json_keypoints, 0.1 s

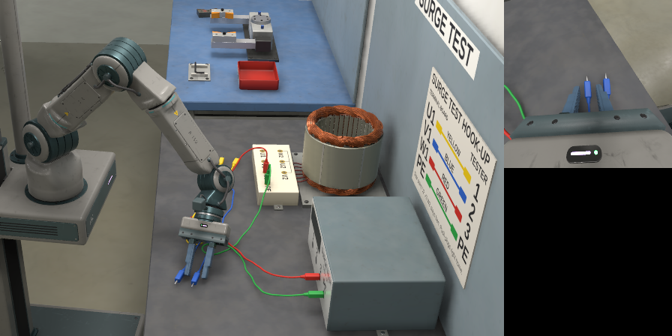R 488 -309 18, -10 -70 -71, -99 14 0, 30. Base. Camera 676 -1637 1115, -5 85 -52, 100 8 5
{"arm": {"points": [499.6, -225.4, 103.0, 512.2, -312.9, 18.0, 463.0, -305.7, 18.0]}, "base": [0.0, 0.0, 0.000]}

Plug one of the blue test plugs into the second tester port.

{"arm": {"points": [500.6, -225.6, 99.4, 513.2, -313.0, 14.4, 464.0, -305.9, 14.4]}, "base": [-0.1, 0.0, 0.000]}
